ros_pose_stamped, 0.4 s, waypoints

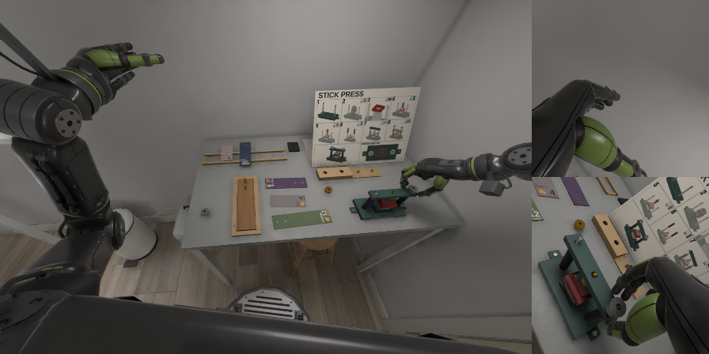R 469 -425 122, 1 -1 -100, 72 69 0, 32, tips 15 23 124, 24 71 125, 6 70 125, -10 40 66, -21 40 60. L 492 299 457, 85 -53 -5, -53 -85 4, 96, tips 15 12 123, 21 -106 124, 4 -106 125, -13 -107 122, -28 -104 102. Base. Camera 99 6 578, 63 6 -77, 10 -100 0
right_pose: {position: {x: 0.4686, y: -0.4252, z: 0.1222}, orientation: {x: 0.394, y: 0.919, z: -0.003, w: 0.004}}
right_gripper: {position: 0.0321}
right_thumb: {thumb_x: 0.0151, thumb_y: 0.0234, thumb_z: 0.1242}
right_index: {index_x: 0.0242, index_y: 0.0706, index_z: 0.1249}
right_middle: {middle_x: 0.0059, middle_y: 0.0703, middle_z: 0.1250}
right_ring: {ring_x: -0.0099, ring_y: 0.0403, ring_z: 0.0662}
right_little: {little_x: -0.0211, little_y: 0.0395, little_z: 0.0597}
left_pose: {position: {x: 0.4919, y: 0.2986, z: 0.4574}, orientation: {x: 0.699, y: -0.187, z: 0.659, w: 0.204}}
left_gripper: {position: 0.0960}
left_thumb: {thumb_x: 0.0150, thumb_y: 0.0120, thumb_z: 0.1231}
left_index: {index_x: 0.0211, index_y: -0.1056, index_z: 0.1242}
left_middle: {middle_x: 0.0040, middle_y: -0.1062, middle_z: 0.1253}
left_ring: {ring_x: -0.0126, ring_y: -0.1069, ring_z: 0.1215}
left_little: {little_x: -0.0282, little_y: -0.1044, little_z: 0.1022}
base: {forward: 0.0000, left: 0.0000, turn_left: 0.000}

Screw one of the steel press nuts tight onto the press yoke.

right_pose: {position: {x: 0.4694, y: -0.4250, z: 0.1219}, orientation: {x: 0.394, y: 0.919, z: -0.003, w: 0.004}}
right_gripper: {position: 0.0232}
right_thumb: {thumb_x: 0.0152, thumb_y: 0.0243, thumb_z: 0.1243}
right_index: {index_x: 0.0242, index_y: 0.0648, index_z: 0.1249}
right_middle: {middle_x: 0.0059, middle_y: 0.0638, middle_z: 0.1250}
right_ring: {ring_x: -0.0099, ring_y: 0.0402, ring_z: 0.0663}
right_little: {little_x: -0.0218, little_y: 0.0396, little_z: 0.0592}
left_pose: {position: {x: 0.4918, y: 0.2985, z: 0.4574}, orientation: {x: 0.699, y: -0.187, z: 0.659, w: 0.204}}
base: {forward: 0.0000, left: 0.0001, turn_left: 0.000}
